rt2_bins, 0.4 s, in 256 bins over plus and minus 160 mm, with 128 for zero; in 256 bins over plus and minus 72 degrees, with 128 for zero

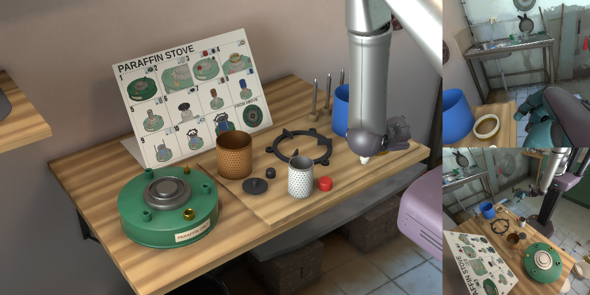R 442 -99 166, 69 -28 -67, -27 -96 12, 31, tips 15 13 125, 15 76 125, 6 43 75, -10 40 66, -22 39 60. Base. Camera -318 747 868, 73 -40 -56, -51 -86 -4

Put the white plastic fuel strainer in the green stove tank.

0 145 100 89 136 127 137 224 128 134 127 129 122 127 128 128 127 128 128 127 128 128 128 128 128 128
